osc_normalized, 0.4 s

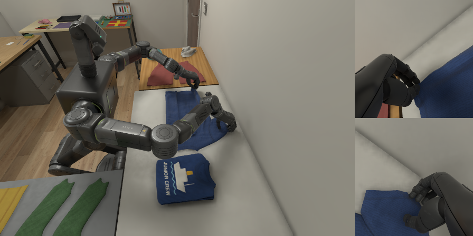R 688 -85 16, 2 0 -100, 100 1 2, 33, tips 14 22 124, 21 70 125, 4 70 125, -12 71 121, -28 73 109. L 567 248 51, 24 0 -97, -97 0 -24, 0, tips 16 -46 121, 20 -59 126, 5 -55 125, -12 -51 122, -28 -53 109. Base. Camera 403 -666 709, 3 70 -72, 100 -7 -2

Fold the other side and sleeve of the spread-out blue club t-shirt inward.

[-0.021, -0.003, 0.002, 0.000, 0.000, 0.000, 0.55, -0.001, 0.059, -0.008, -0.002, -0.036, -0.006, 0.000, -0.016, 0.000, 0.000, -0.038, 0.000, 0.000, -0.032, 0.000, 0.000, 0.002, 0.003, 0.000, 0.000, 0.000, 1.00, 0.000, 0.000, 0.000, 0.000, 0.000, 0.000, 0.000, 0.000, 0.000, 0.000, 0.000, 0.000, 0.000, 0.000, 0.000, 0.000, 0.000, 0.000]
